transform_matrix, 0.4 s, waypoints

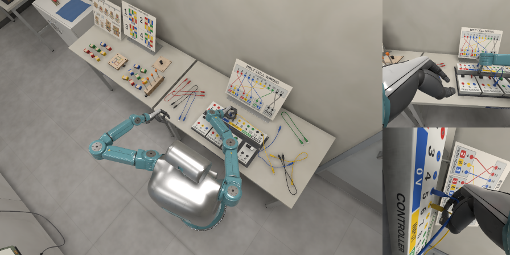R 635 -86 917, 7 -85 -53, 100 7 1, 0, tips 17 37 106, 19 54 109, 6 44 68. L 376 323 1060, 6 -70 -71, -100 -9 0, 9, tips 15 -29 125, 15 -64 126, 6 -44 75. Base. Camera -71 -246 2387, 31 27 -91, 41 -90 -13
right matrix: -0.034 0.997 0.066 0.635 0.527 0.074 -0.847 -0.086 -0.849 0.006 -0.528 0.917; gripper: 0.000; thumb: 0.017 0.037 0.106; index: 0.019 0.054 0.109; middle: 0.006 0.044 0.068
left matrix: 0.064 -0.996 0.063 0.376 -0.704 -0.090 -0.705 0.323 0.708 0.001 -0.706 1.060; gripper: 0.009; thumb: 0.015 -0.029 0.125; index: 0.015 -0.064 0.126; middle: 0.006 -0.044 0.075
base: 0.000 0.000 0.000

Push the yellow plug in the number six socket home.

right matrix: -0.033 0.998 0.058 0.634 0.539 0.066 -0.840 -0.086 -0.842 0.003 -0.540 0.908; thumb: 0.019 0.049 0.100; index: 0.021 0.042 0.102; middle: 0.006 0.044 0.063
left matrix: 0.067 -0.996 0.058 0.376 -0.702 -0.088 -0.706 0.323 0.709 0.007 -0.705 1.061; thumb: 0.015 -0.030 0.125; index: 0.016 -0.063 0.126
base: 0.000 0.001 0.000
